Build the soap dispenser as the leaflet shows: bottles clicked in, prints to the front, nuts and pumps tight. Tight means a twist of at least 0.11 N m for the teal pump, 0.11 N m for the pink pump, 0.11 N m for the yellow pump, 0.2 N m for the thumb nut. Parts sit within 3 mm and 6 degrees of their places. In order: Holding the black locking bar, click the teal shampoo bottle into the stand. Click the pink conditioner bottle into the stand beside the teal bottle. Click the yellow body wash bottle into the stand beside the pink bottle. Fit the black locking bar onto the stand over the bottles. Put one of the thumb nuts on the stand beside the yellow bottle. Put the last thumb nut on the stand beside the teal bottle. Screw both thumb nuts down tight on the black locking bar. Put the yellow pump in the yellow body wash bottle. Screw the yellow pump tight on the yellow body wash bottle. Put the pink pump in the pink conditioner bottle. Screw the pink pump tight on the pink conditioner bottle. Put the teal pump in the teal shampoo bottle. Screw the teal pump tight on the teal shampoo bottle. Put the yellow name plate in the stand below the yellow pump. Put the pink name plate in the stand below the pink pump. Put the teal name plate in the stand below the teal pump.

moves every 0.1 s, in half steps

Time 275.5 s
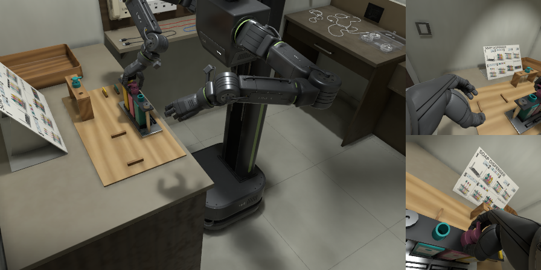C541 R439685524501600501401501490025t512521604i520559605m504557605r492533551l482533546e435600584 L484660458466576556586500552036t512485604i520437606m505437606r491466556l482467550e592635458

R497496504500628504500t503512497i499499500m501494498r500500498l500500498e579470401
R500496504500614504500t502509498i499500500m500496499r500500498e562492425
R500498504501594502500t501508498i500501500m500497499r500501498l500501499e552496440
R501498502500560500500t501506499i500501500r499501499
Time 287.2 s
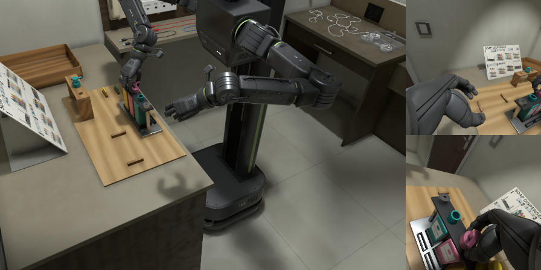C541 R438685524500600500442500418028t507517604i521557606m505558605r492534550l482533545e425608607 L484660458466576556586500552036t512485604i520437606m505437606r491466556l482467550e592635458

R502498504t501499500i500502500m500502500
R502496504t500498500i500503500m500503500
R501482502500498500500t502493500i499510499m500508500r500500502l500500501
R497464504500494500500t503489500i499514499m500513500
R486444507500486500500t504486500i499516500m500516500l500500501e511464528
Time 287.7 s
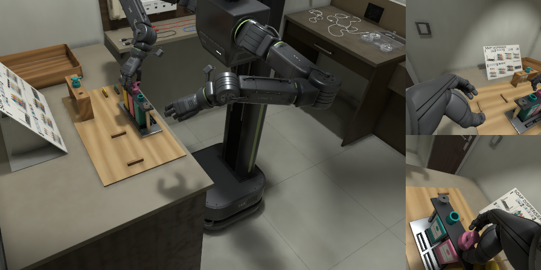C541 R438683524500600500443500418038t508513604i521563605m505563605r492533551l482533546e426607608 L483660458466576556586500552036t512485604i520437606m505437606r491466556l482467550e592635458

R472434511498480501500t503490500m500511500r500500502l500500501e513456542
R448436516498476501500t502495500l500500501e512464554
R425448520500472500500r500500502l500500501
R403468523500470500500r500500502l500500501
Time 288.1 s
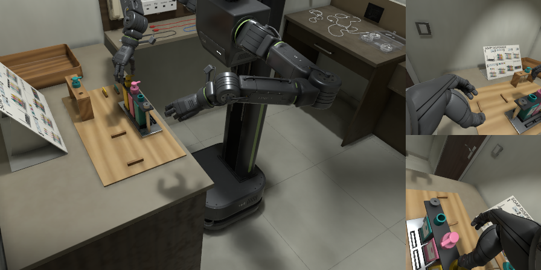C541 R432673525499600500453500412062t512502604i520577606m505576605r492533553l482533547e428601616 L484660458466576556586500552036t512485604i520437606m505437606r491466556l482467550e592635458

R385488527500468500500l500500501
R376504532498468501500l500500501
R371512532498468501500l500500502
R372518533498468501500
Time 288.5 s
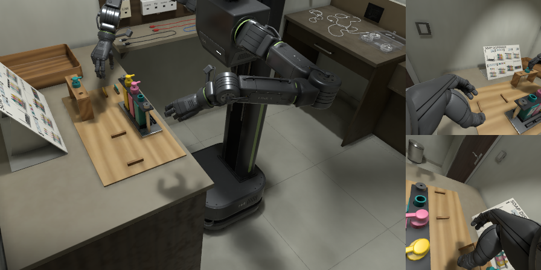C541 R410672530500600500472500404062t512502604i520577606m505577605r492533555l482533548e426607624 L483660458466576556586500552036t512485604i520437606m505437606r491466556l482467550e592635458

R372520533501470502500
R377522534501470502500
R384522530499472503500
R402524526498474501500
